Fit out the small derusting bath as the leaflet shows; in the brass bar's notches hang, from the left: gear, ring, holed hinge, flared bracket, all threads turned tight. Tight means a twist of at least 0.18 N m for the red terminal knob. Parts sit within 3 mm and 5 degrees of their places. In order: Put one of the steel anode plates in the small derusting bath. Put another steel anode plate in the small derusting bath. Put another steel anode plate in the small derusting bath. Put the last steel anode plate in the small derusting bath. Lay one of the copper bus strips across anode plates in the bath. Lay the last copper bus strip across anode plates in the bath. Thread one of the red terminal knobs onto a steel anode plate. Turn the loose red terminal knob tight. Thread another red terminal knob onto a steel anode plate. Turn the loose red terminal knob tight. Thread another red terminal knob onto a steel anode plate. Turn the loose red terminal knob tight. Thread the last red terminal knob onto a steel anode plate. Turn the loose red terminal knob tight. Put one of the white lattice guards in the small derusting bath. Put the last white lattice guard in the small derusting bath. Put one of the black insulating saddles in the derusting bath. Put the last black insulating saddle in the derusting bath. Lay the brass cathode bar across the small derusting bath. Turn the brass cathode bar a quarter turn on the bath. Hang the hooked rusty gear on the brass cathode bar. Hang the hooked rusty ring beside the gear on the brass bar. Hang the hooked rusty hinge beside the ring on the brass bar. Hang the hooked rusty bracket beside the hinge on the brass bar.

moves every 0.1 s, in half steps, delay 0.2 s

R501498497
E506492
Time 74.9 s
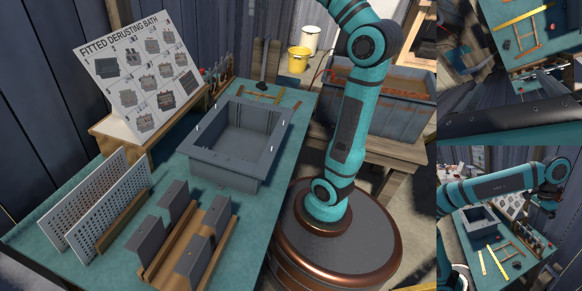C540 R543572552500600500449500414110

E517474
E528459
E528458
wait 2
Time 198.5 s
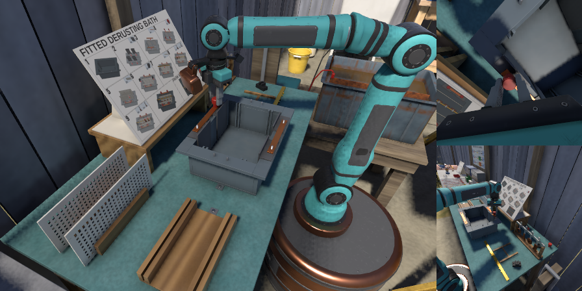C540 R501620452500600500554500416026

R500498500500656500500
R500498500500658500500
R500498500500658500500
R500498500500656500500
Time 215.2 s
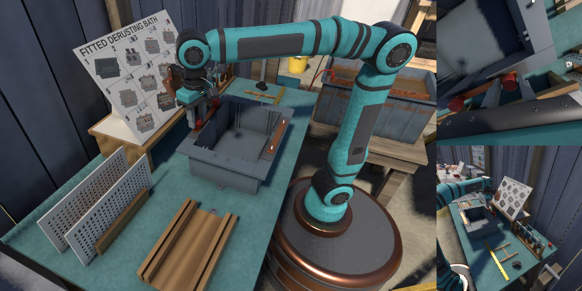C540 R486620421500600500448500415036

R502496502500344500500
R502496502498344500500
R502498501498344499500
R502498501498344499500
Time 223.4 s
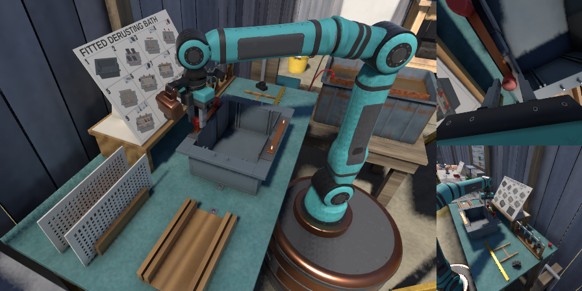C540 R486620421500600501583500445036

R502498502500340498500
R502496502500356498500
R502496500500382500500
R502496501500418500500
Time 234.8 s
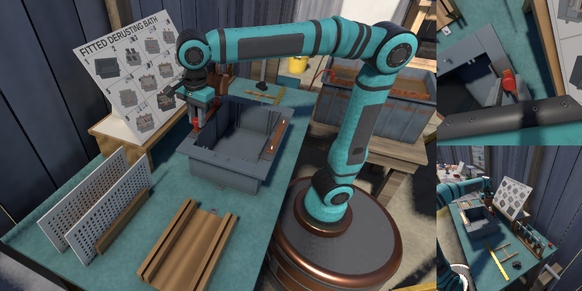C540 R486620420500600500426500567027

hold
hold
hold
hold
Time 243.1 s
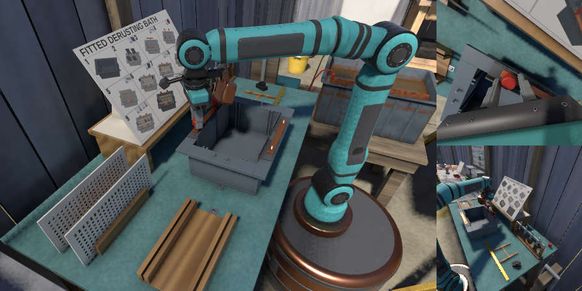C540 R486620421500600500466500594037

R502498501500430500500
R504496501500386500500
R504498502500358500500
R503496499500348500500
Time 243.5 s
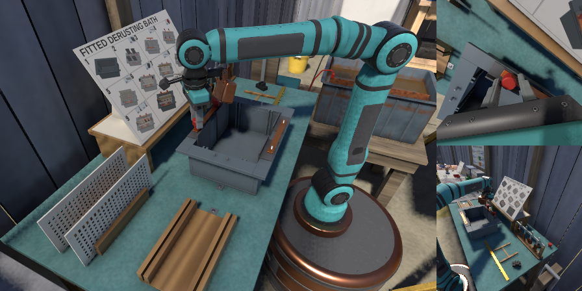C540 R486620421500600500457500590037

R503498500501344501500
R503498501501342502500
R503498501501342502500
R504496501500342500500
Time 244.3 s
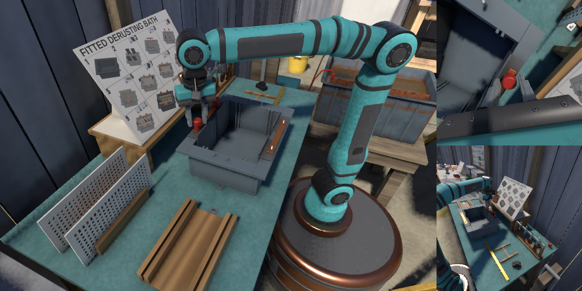C540 R486620421500600500410500456037

R503498500500340500500
R503498501500342500500
R504496501500342500500
R502498502498342500500
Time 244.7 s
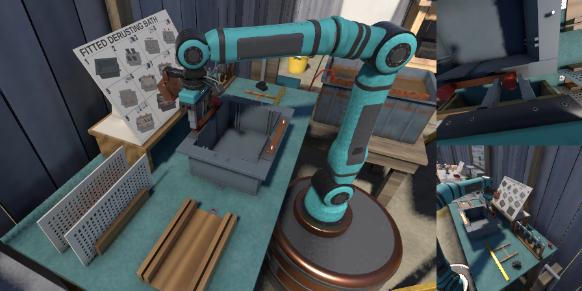C540 R486620421500600500472500404037

R502498500498342500500
R502498501498342499500
R503498499500342500500
R503496500500342500500
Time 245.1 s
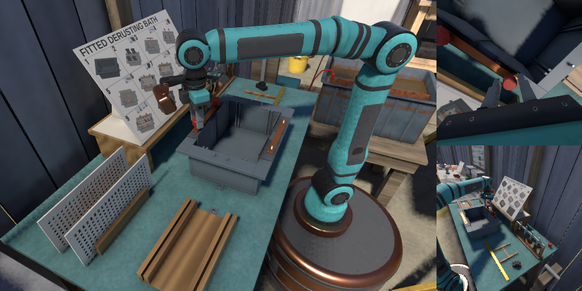C540 R486620421500600500552500415037

R503496500500342500500
R503496501500342500500
R502498502500340500500
R504498502500340500500
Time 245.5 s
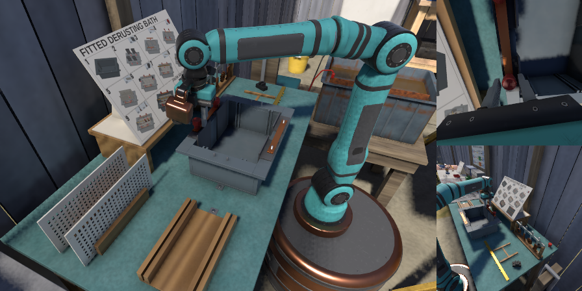C540 R486620421500600501598500480037

R504498501500340500500
R504498502500356500500
R503496500501384498500
R503496500501420499500
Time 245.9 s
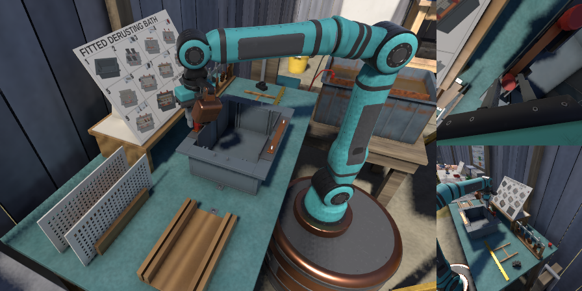C540 R486620421499600500580500559037

R503496501500454500500
R503498501
hold
hold
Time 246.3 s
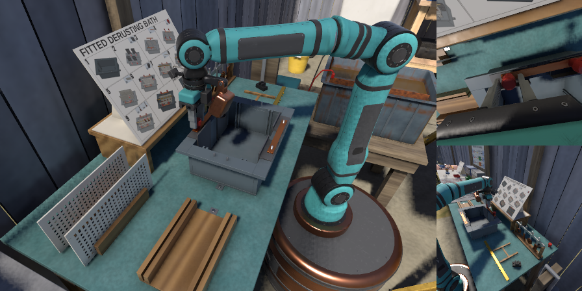C540 R486620421500600500540500592037

hold
R503498501500500500463
hold
hold
hold
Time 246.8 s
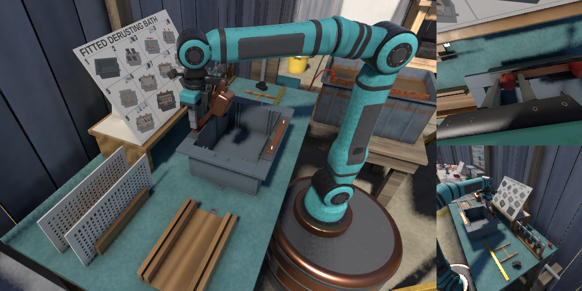C540 R486620421499600500537500593037

R503496503500526500500
R503496503500570500500
R503496503500614500500
R504496503500642500500
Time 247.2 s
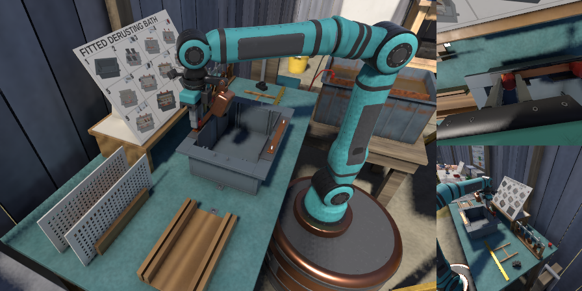C540 R486620420499600500538500593027

R504496502500654500500
R503496503500658500500
R503496502500660500500
R503496503500660500500
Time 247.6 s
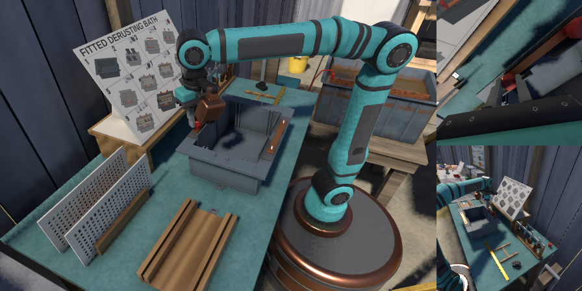C540 R486620420500600500585500553027

R504496503500662500500
R504496502500662500500
R503496503500662500500
R504496503500660500500
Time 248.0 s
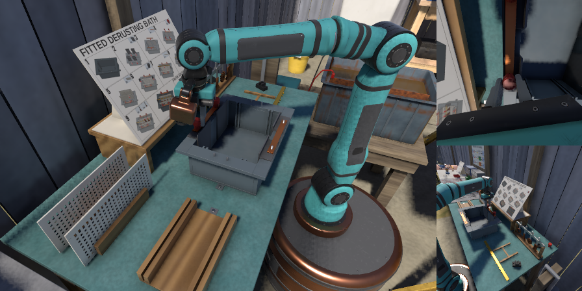C540 R486620420500600500596500473027

R504496502500660500500
R503496502500660500500
R504496502499662502500
R503496503499662502500
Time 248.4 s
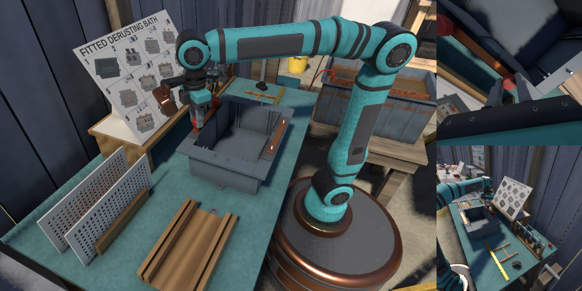C540 R486620420500600500545500410027

R504496502500662502500
R505496503500660502500
R503496503500660500500
R504496502500660500500
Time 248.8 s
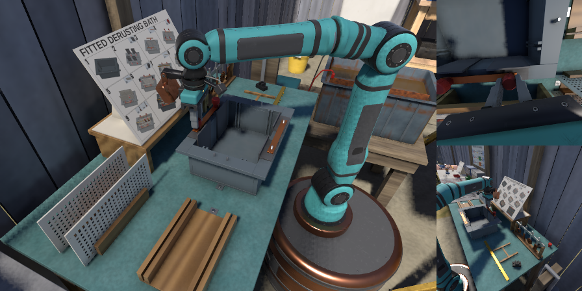C540 R486620420500600500463500407027

R503496503500662500500
R503496502500662500500
R504496501500662500500
R504496503500660500500
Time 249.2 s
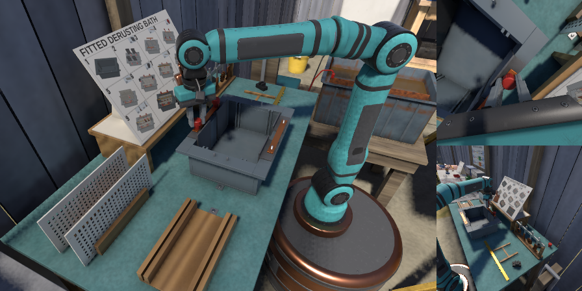C540 R486620420500600500407500464027

R504496502500646500500
R503496503500620500500
R504496503500584500500
R504496502500550500500
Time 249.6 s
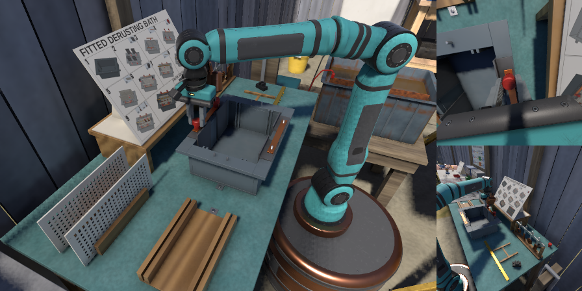C540 R486620420500600500410500544027

hold
hold
hold
hold
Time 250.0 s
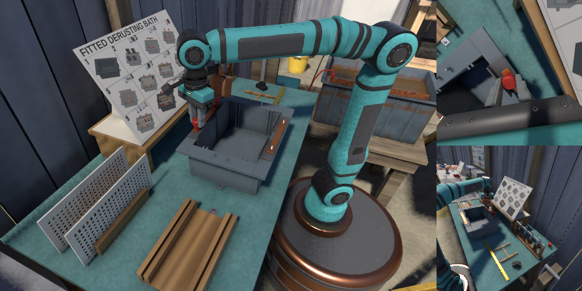C540 R487620421500600500431500572027

hold
R500496500500504500511
hold
hold
hold
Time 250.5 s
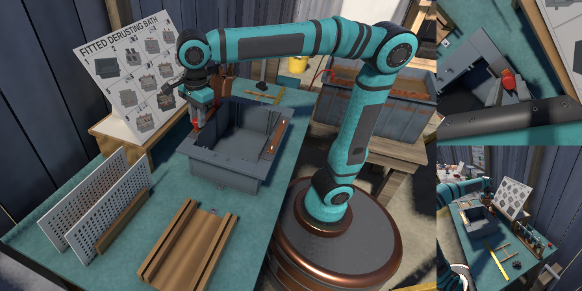C540 R487620421500600500432500573026

hold
hold
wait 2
R504476501
R506456505500496500500
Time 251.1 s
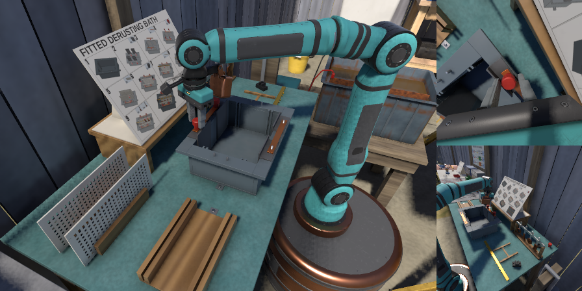C540 R486620421500600500433500574037

R516442536500478500500
R527444571500454500500
R542460609500432500500
R549476632500416500500
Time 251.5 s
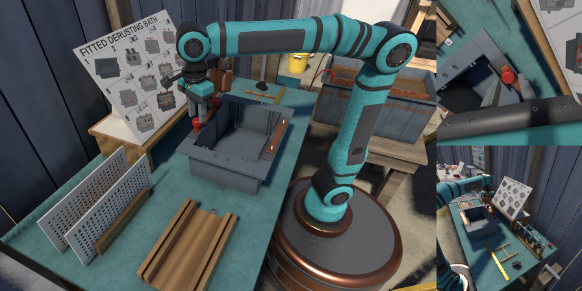C540 R487615423500600500429500571037

R554490645501408502500
R556498649501406502500
R558500652501404502500
R557500652502404499500
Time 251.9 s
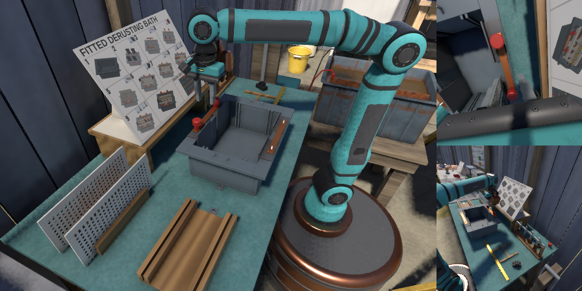C540 R494611442500600499406500535037

R558500652502404500500
R558500653502404500500
R558500653502404500500
R556502654502402500500
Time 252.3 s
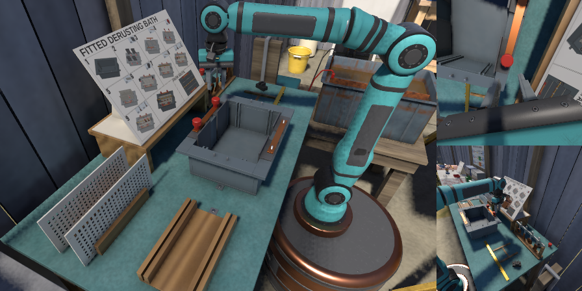C540 R502611464500600499401500486037

R551502655502400501500
R540502655502396501500
R519502656503392499500
R494502656503388500500
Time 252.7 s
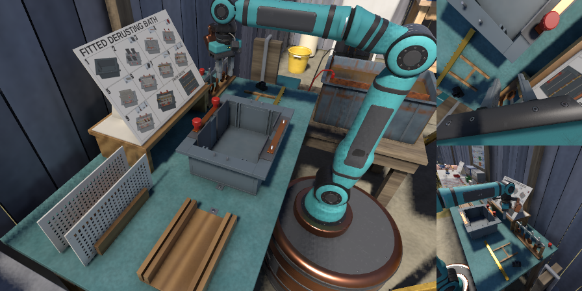C540 R509612487500600499420499440037

R461502647503386500500
R432502638503388501505
R406502623503392501500
R390504611502396499505
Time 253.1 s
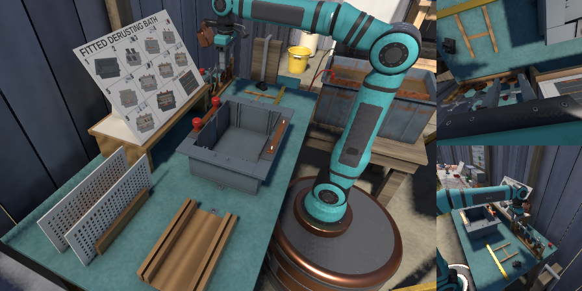C540 R508612510500600499467499406037

R380512600500400500500
R381526593500406500500
R394546580500418500500
R412566565502434501500
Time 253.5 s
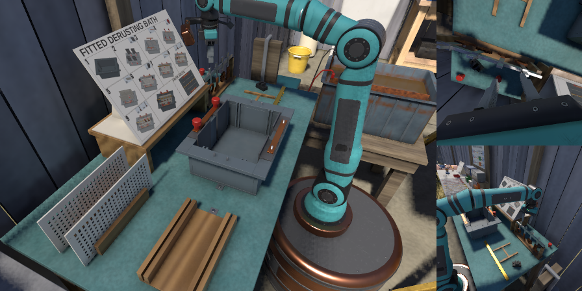C540 R492613527500600500520500402045

R437582546502450501500
R455594531502466501500
R473600519500478500500
R486604510
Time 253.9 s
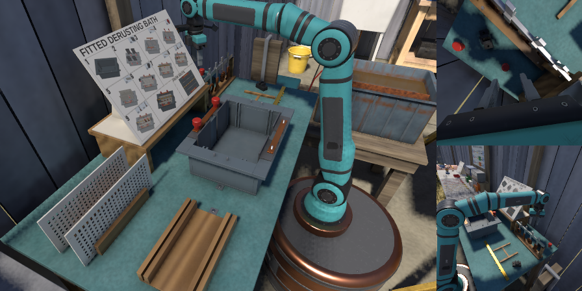C540 R478623537500600500553500415045

R494594505
R500580500
R501552498
R501528498
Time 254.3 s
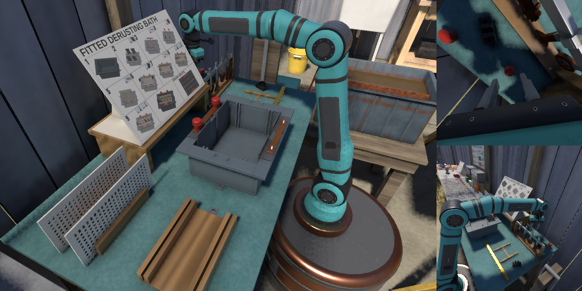C540 R476638539501600500559500419045

hold
hold
hold
hold
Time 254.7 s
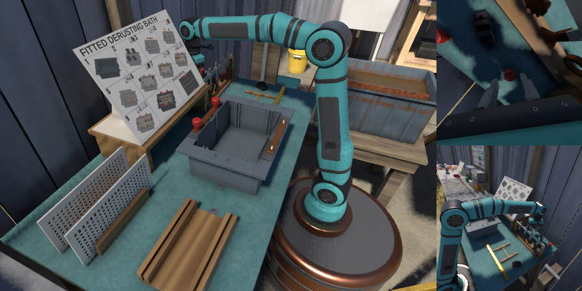C540 R475643539501600500559500419045

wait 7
R502506497
R502518497
R502534497
R501544498
R501544498
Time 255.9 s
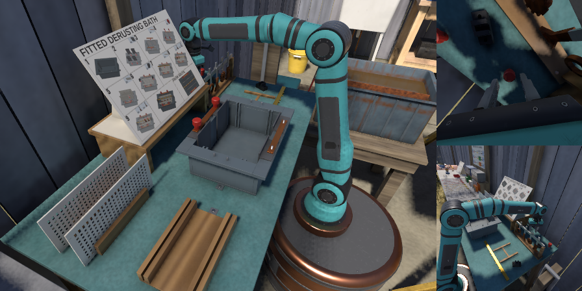C540 R476645539500600500559500419045

R501534498
R501520498
hold
hold
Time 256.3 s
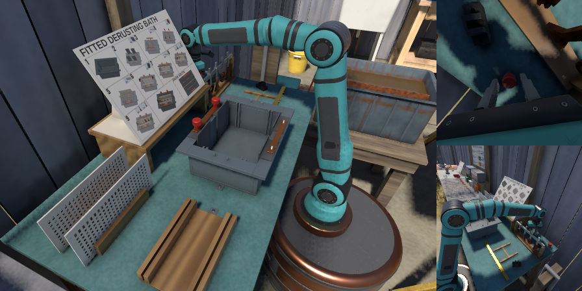C540 R475651539501600500559500419045

hold
R501498498500500503460
R501498498500500503460
R501496498499500502460
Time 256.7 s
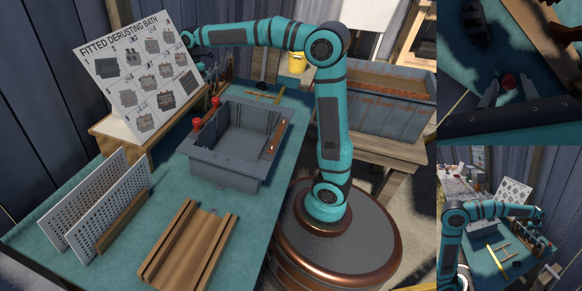C540 R475652539500600500559500419045

R501496498500500500473
hold
hold
hold
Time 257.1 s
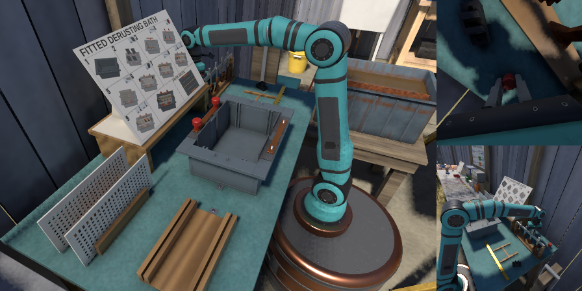C540 R475652539500600500559500419027

hold
R505478506
R509456514
R514418528
R521388540
R526364546
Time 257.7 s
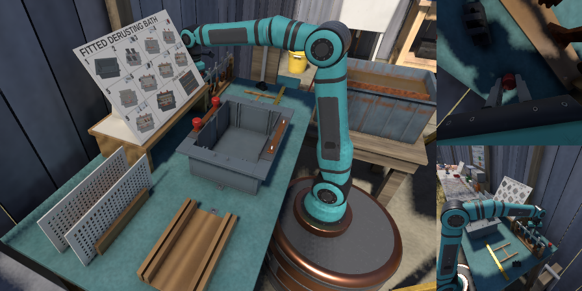C540 R476650539500600500559500419027

R530354544500496500500
R541354525500490500500
R553360499500480500500
R568382459500470500500
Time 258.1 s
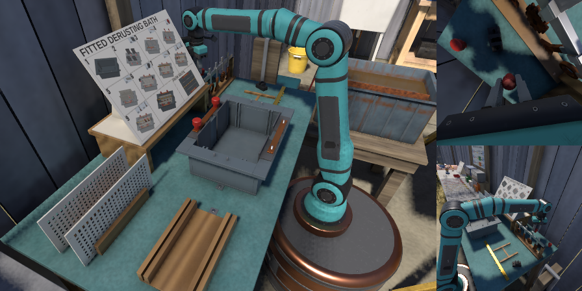C540 R479633546499600500559500419027

R579406422501460498500
R583438390501454498500
R584464373501450499500
R583480366500448500500
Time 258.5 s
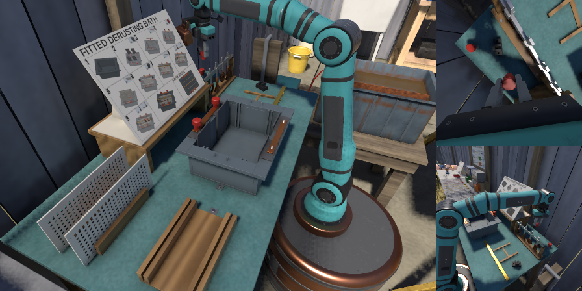C540 R487614543499600500569500428027

R583488364500448500500
R582490362497448500500
R582490362497448499500
R584490360497448499500
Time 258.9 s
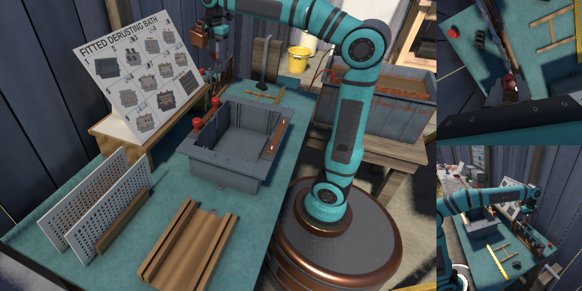C540 R500609524500600501586501448027

R584490361498448501500
R583490361500448500500
R582492361500448500500
R582492361500448498500
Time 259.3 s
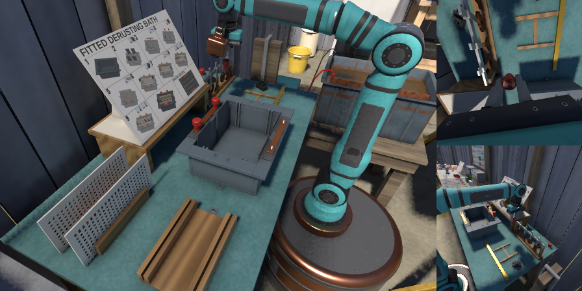C540 R512608503500600500596500473027

R583492362498448498500
R584490363498448498500
R583490363498448500500
R583490362498448500500
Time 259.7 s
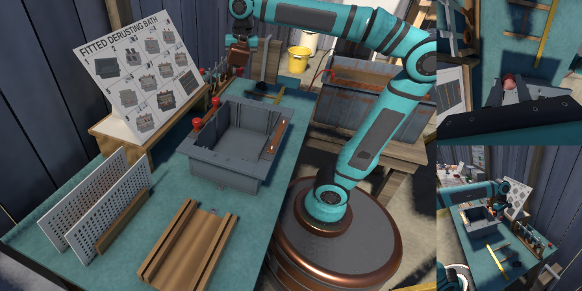C540 R524607482500600501600500500027

R583490360498448500500
R583490360498448500500
R581490361498448499500
R581492364498448499500
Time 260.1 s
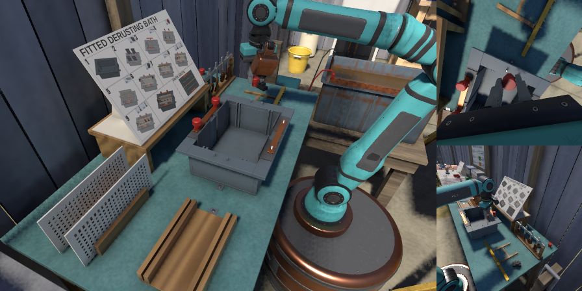C540 R536606461500600501596500527027

R581494367498450499500
R571514382498454499500
R559538400497462498500
R540556433497474498500
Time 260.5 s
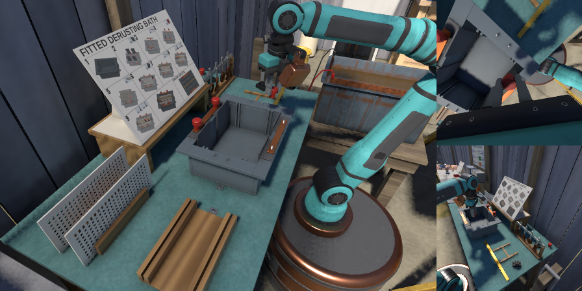C540 R548605441499600501585500552027

R522562459
R510548482
hold
hold
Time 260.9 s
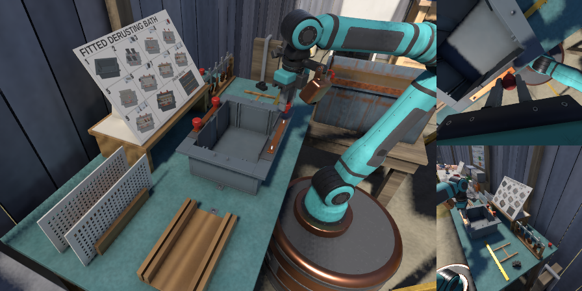C540 R556612429500600501575500566027

hold
hold
hold
hold
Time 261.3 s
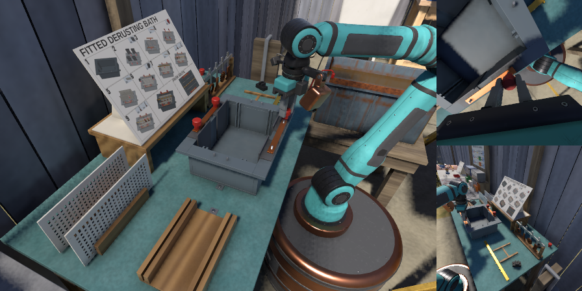C540 R556616428500600500575500566027

hold
R499500499
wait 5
R500506497
R500512497
R500518497
R500518500
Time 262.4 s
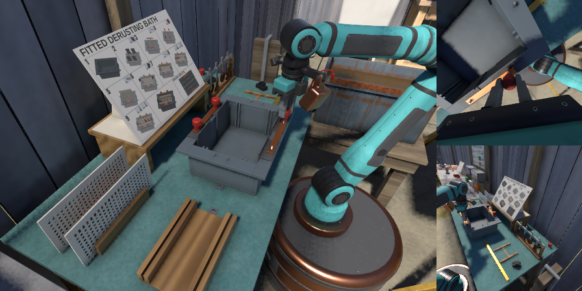C540 R556616428500600500575500566027

R500518500
R500516500
R501510499
hold
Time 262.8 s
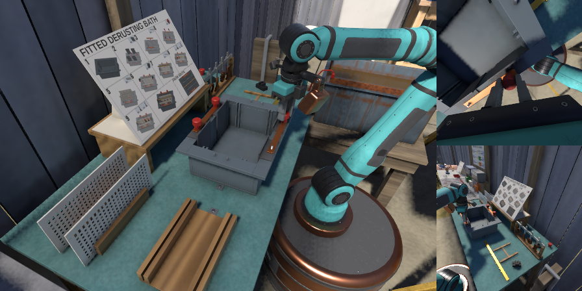C540 R556619428500600500575500566027

hold
R500506500500542500500
R500506500500586500500
R500506500500624500500
R500506500500640500500
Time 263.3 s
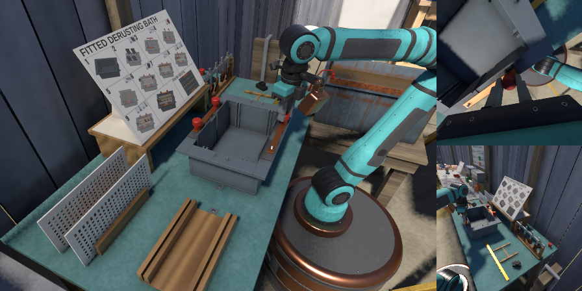C540 R556619428500600500576500564027

R500506500500646500500
R500506500500648500500
R500506500500650500500
R500506500500650500500
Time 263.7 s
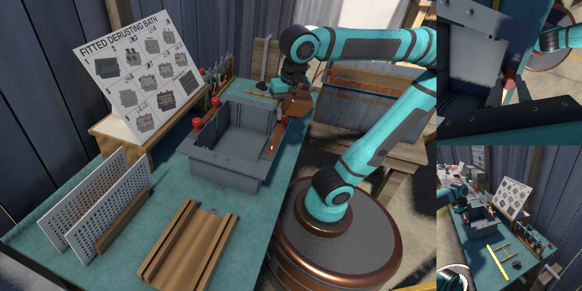C540 R556620428500600500600500504027

R500506500500650500500
R500504500500650500500
R500504500500650500500
R500504500500650500500
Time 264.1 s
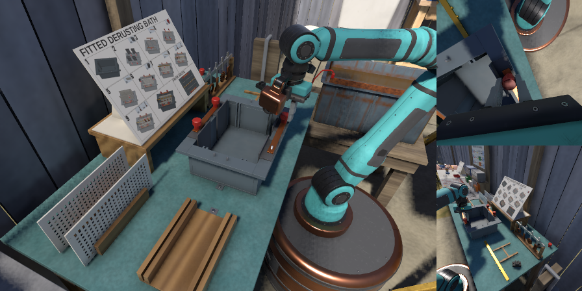C540 R556620428500600499574500433027

R500504500500650500500
R500504500500650500500
R500504500500650500500
R500504500500650500500
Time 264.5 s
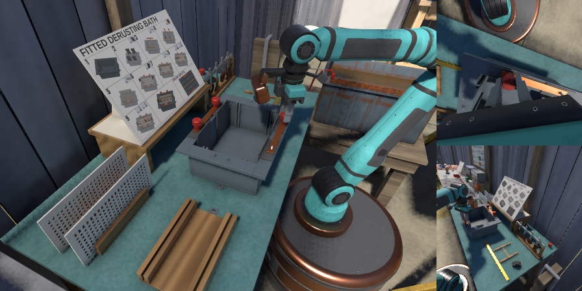C540 R556620428500600499506499400027

R500504500500650500500
R500504500500650500500
R500504500500648500500
R500504500500648500500
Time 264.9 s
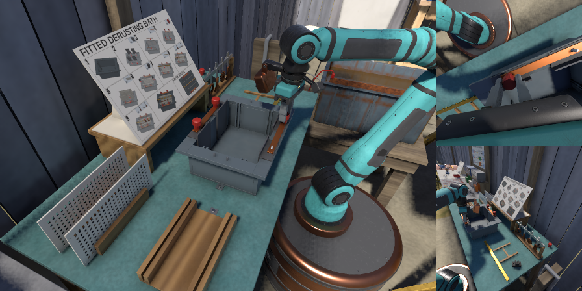C540 R556620428499600500434499425027

R500504500500648500500
R500504500500650500500
R500504500500650500500
R500504500500650500500
